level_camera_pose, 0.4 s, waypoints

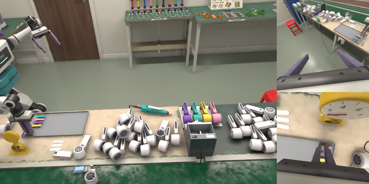R -738 975 905, 0 100 1, -100 0 1, 14. L -717 707 1534, 58 71 -40, -57 0 -82, 128. Base. Camera 1752, -4 61 79, 100 6 0
R315744476500600501400500501014 L321677633558571460443500418128 B500500500

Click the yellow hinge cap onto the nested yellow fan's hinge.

R315741476500600501400500501010
